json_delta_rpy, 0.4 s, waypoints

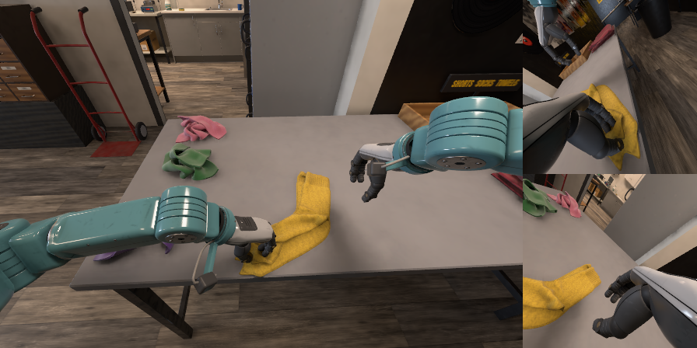R 498 -220 953, 0 0 -100, 100 1 0, 42, tips 15 18 124, 21 76 125, 4 75 126. L 400 13 838, 0 -1 -100, -46 89 0, 23, tips 15 -29 124, 21 -67 126, 4 -66 125. Base. Head 0 43. Camera 188 0 1278, 73 0 -68, 0 -100 0

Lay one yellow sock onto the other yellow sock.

{"right": {"position": {"x": 0.5, "y": -0.2, "z": 0.6}, "rotation": {"roll": 0.2, "pitch": -0.3, "yaw": -0.7}, "thumb": {"thumb_x": 0.1, "thumb_y": 0.1, "thumb_z": 0.0}, "index": {"index_x": -0.1, "index_y": 0.2, "index_z": -0.3}, "middle": {"middle_x": 0.0, "middle_y": -0.1, "middle_z": 0.0}}, "left": {"position": {"x": -0.5, "y": 0.2, "z": -3.7}, "rotation": {"roll": 0.2, "pitch": 0.1, "yaw": 0.6}, "grip": 0.09, "thumb": {"thumb_x": 0.0, "thumb_y": -7.2, "thumb_z": 0.0}, "index": {"index_x": 0.0, "index_y": 9.6, "index_z": 0.0}, "middle": {"middle_x": 0.0, "middle_y": 8.0, "middle_z": -0.2}}, "base": {"forward": 0.5, "left": 0.0, "turn_left": 0.0}, "head": {"pan": -0.2, "tilt": 0.0}}
